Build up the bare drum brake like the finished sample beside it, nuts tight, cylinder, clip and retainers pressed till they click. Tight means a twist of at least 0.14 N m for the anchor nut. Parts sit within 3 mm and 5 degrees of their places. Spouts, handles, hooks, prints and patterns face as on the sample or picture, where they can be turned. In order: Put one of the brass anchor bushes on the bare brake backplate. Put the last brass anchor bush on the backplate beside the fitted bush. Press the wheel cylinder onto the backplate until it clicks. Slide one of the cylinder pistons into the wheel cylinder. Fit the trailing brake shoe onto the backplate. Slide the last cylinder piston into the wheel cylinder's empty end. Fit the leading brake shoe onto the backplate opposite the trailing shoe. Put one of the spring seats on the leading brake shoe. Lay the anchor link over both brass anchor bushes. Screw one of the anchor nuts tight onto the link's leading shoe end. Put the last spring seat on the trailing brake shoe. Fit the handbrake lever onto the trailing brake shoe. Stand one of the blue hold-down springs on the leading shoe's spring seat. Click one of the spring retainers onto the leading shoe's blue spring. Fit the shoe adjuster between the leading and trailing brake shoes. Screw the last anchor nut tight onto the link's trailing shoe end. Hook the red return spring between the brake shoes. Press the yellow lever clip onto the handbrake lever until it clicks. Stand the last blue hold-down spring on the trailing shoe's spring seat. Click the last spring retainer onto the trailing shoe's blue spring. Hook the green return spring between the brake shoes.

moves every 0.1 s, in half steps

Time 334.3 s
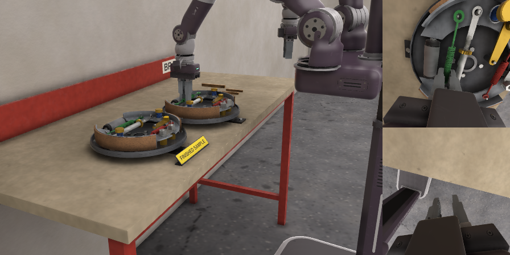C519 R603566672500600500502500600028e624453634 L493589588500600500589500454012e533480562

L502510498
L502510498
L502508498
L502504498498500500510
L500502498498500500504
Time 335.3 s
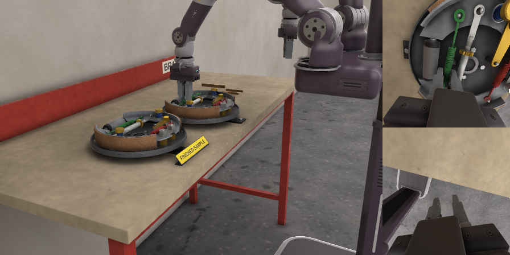C519 R603566672500600500502500600028e624453634 L493591588500600500589500454016e532482563

L502484498
L504472500
L511474513
L519484530
L527492549
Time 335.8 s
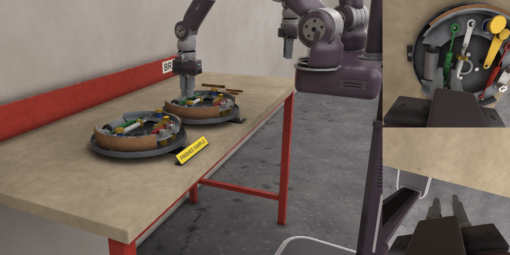C519 R603566672500600500502500600028e624453634 L496586593500600500589500454016e535479564

L532496561500500500484
L534498562
L531500555
L523504536
L512508519
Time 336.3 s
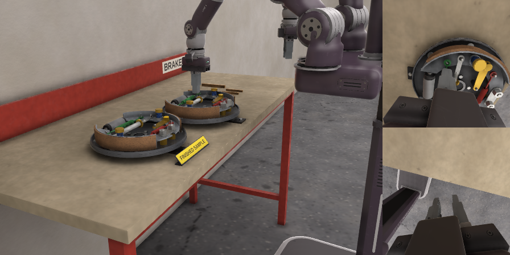C519 R603566672500600500502500600028e624453634 L503587606500600500589500454000e540481572

L503512506
L502514498
L500508496
hold
hold
L500508498
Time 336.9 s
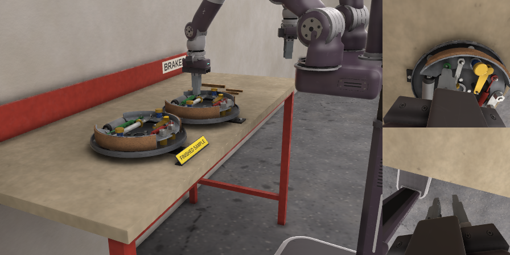C519 R603566672500600500502500600028e624453634 L503588607500600500589500454000e539482573

L500510498
L500514498
L500518498
L500522498
L500526498
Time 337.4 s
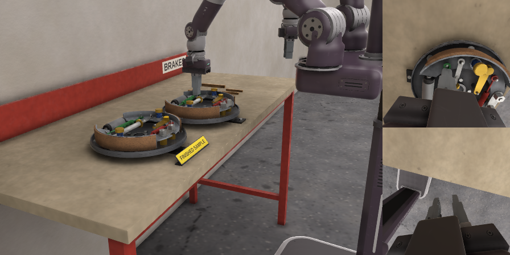C519 R604566672500600500502500600028e624453634 L503589607500600501589501454000e539483573

L500530498
L500532496
L502532496
L502534496
L503534494
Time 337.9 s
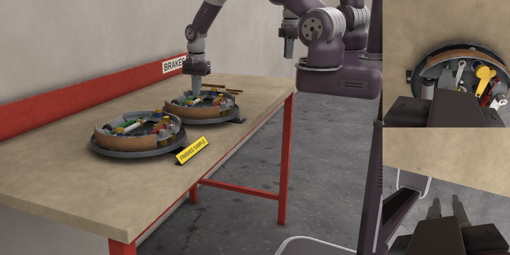C519 R604566672500600500502500600028e624453634 L503590608499600501589501454000e539484574

L503532494
hold
hold
L502494496498500500500
L501458490500500500500
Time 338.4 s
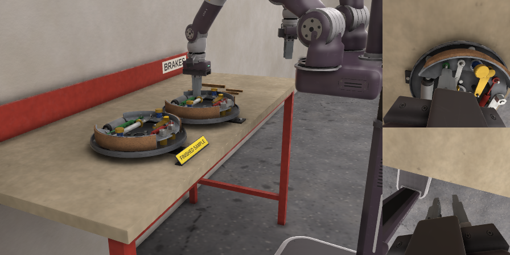C519 R603566672500600500502500600028e624454634 L503589607500600501589501454000e539483573

L497430468
Re500500500 L500426436500500500540e510432455
L498432413500500500540
L495438405498500500540
L493440405496500498540
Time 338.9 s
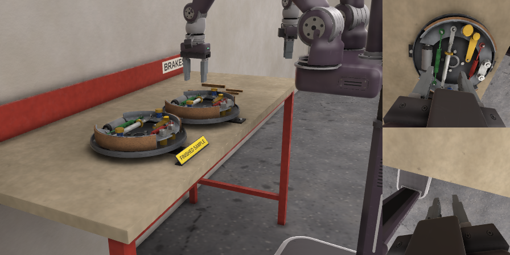C519 R603566672500600500503500600028e624453634 L502570588499600502589501454069e543466560

R500500500 L492440413496500498539
L497452431
L498468454
L500484476
hold
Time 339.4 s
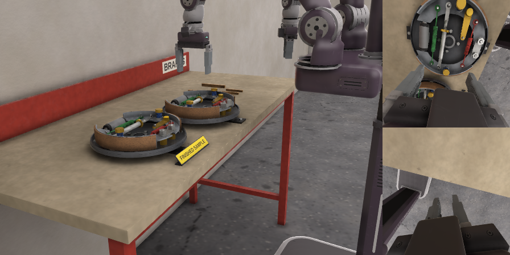C519 R603566672500600500503500600028e624454634 L501561575500600501589500454094e547458550

hold
hold
hold
hold
hold
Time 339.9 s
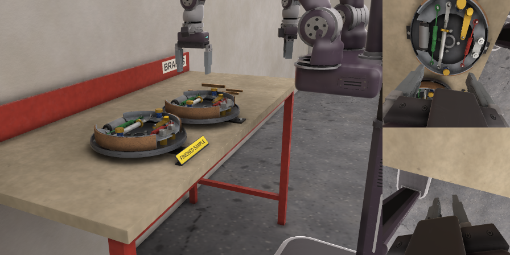C519 R603566672500600500502500600028e624454634 L501561575500600500589500454094e547458550

hold
hold
hold
hold
hold
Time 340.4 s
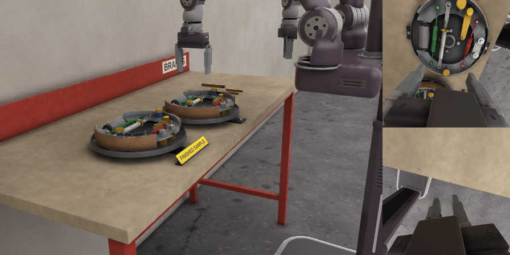C519 R603566672500600500502500600028e624454634 L501561575500600500589500454094e547458550

done
